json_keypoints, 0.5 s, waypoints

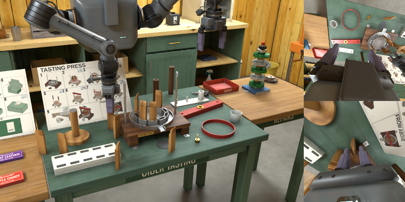R 363 -99 889, 0 0 -100, -90 43 0, 30. L 517 315 1175, 0 0 -100, 0 -100 0, 94. Base. Camera 1594 -433 1518, -83 36 -42, 40 92 1
{"right": {"points": [362.2, -99.5, 1008.9, 385.3, -109.9, 888.9, 340.2, -88.4, 888.8]}, "left": {"points": [517.4, 315.1, 1295.0, 517.5, 258.0, 1175.0, 517.4, 372.0, 1174.9]}, "base": [0.0, 0.0, 0.000]}

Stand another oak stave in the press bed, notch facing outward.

{"right": {"points": [362.2, -99.6, 1009.1, 371.8, -103.5, 889.1, 353.7, -94.9, 889.0]}}
